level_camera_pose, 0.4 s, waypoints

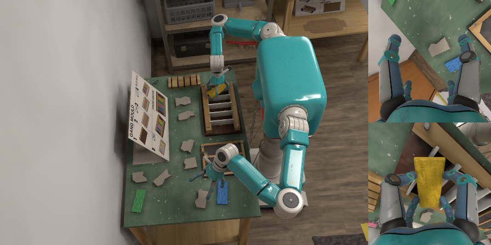R 35 1445 1203, 0 100 0, -14 0 -99, 66, tips 0 -40 123, 40 0 123, 0 40 123, -41 0 123. L -44 1363 606, -43 89 -17, -3 18 98, 126, tips 0 73 123, 73 0 123, 0 -73 123, -73 0 123. Base. Camera 1509, -9 82 56, 99 11 0
R509861551500600500486500401066t500500500i500500500m500500500r500500500 L489841401457589483497518598126t500500500i500500500m500500500r500500500 B500500500

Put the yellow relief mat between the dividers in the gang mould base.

R509861551499600500485499401051t500509498i487499497m502487498r511499499 L489841402457589483498518598126
